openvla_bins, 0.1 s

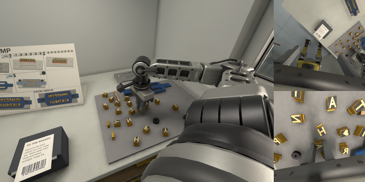R 18 82 557, 0 82 57, -52 -49 70, 21. L -271 -88 128, 0 82 58, 58 -47 67, 110. Base. Head -55 35. Camera 1277, 0 -82 -58

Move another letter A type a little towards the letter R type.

128 128 128 128 128 128 77 128 128 128 128 128 128 255 128 128 128 128 128
